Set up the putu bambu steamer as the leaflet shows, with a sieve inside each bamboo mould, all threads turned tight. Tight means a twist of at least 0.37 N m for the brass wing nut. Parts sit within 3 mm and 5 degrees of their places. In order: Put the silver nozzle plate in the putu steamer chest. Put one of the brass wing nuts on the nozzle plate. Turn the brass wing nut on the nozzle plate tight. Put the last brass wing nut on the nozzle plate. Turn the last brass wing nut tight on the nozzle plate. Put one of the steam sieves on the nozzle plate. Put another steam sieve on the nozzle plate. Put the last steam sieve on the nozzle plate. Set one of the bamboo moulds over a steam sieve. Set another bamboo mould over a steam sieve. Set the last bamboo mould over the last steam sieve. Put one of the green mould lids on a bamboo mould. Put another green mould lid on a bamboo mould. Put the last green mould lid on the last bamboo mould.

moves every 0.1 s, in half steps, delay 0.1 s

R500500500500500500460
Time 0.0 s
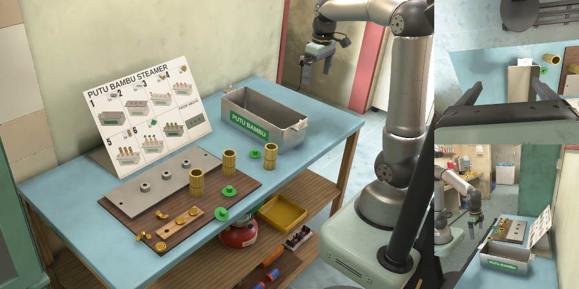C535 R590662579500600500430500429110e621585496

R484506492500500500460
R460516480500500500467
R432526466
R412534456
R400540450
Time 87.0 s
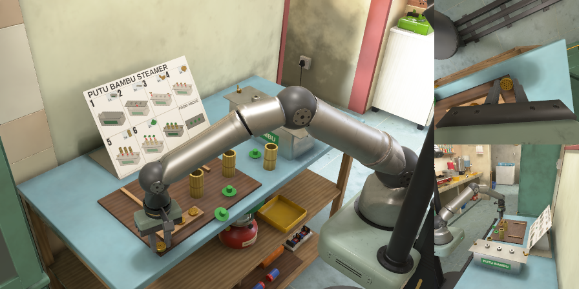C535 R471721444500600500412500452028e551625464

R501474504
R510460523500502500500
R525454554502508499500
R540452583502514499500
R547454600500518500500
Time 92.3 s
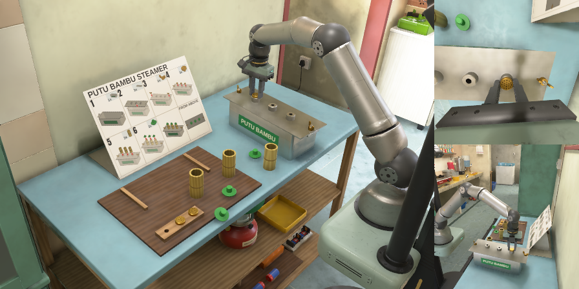C535 R544693605501600501424500565028e583609527

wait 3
R500500500500500500520
hold
hold
R497488492
R492470483
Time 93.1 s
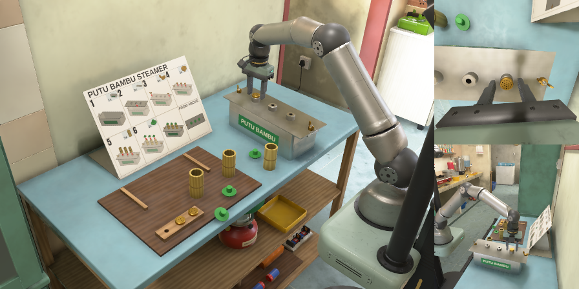C535 R544693605501600501424500565048e583609527

R481470454500496500500
R464484422500490500500
R452496399500488500500
R451500392500486500500
R450500387499486498500
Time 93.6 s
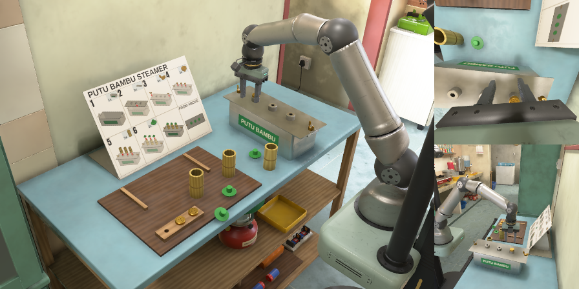C535 R535688586500600501420499560048e584602517

R448498387499484498500
R449500388500484500500
R450500390500482500500
R449500388497482500500
R449500388497482500500
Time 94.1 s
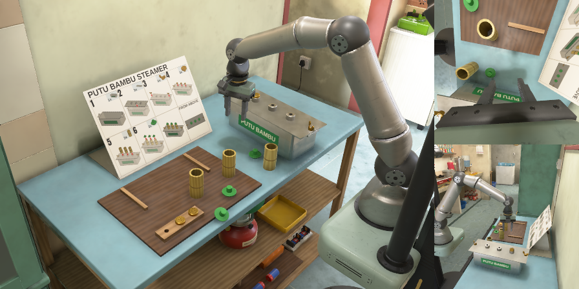C535 R522688555501600501411500546048e586596502

R449500388500482500500
R449500388500482500500
R449502388498480501500
R449506388498480501500
R449514388500482500500
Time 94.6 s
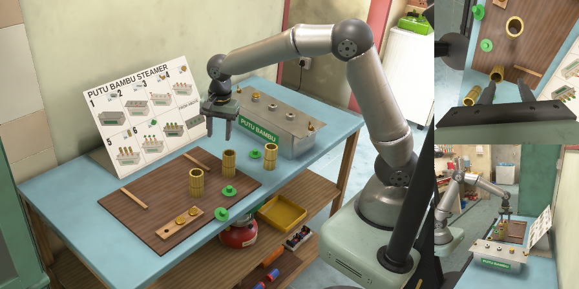C535 R508688524500600501404500530048e585595491

R450524390500482500500
R452534393498482501500
R452542396498484501500
R453550398498484501500
R454556399500484500500
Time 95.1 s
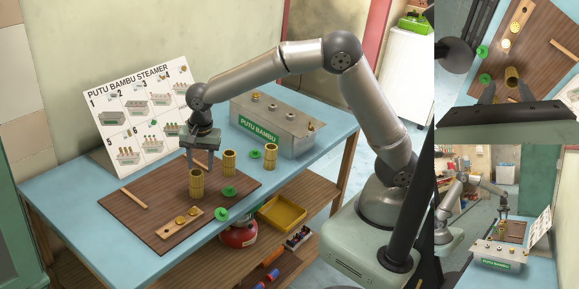C535 R494697494500600500401500513048e576599483

R456556405500486500500
R459556408498488501500
R466546425498492501500
R475532446500494500500
R486518468
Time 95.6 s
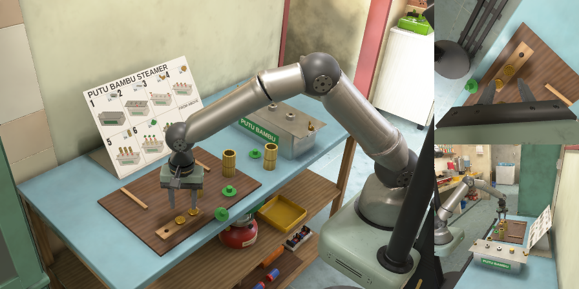C535 R484711472500600500400500503048e564609474

R495508486
hold
R500500500
hold
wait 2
R498512501
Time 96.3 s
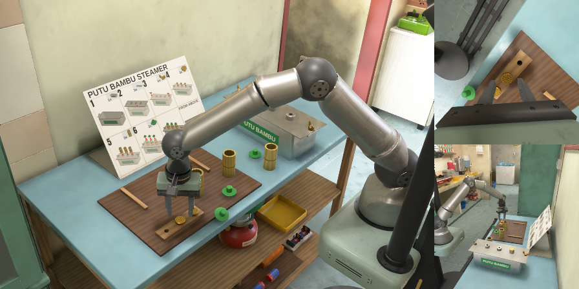C535 R483713468500600500400500502048e562611472

R497524500
R499528498
R499524498
R500520500
R500516500
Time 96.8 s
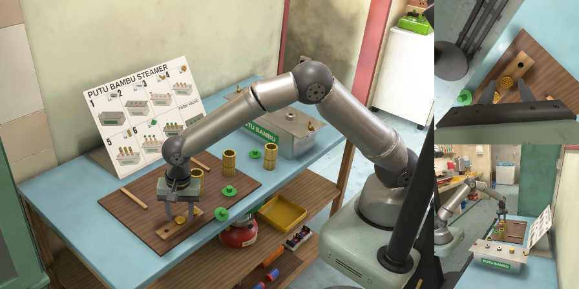C535 R482718468500600500400500502048e560613472

hold
hold
hold
R500500500500500500460
R500500500500500500460
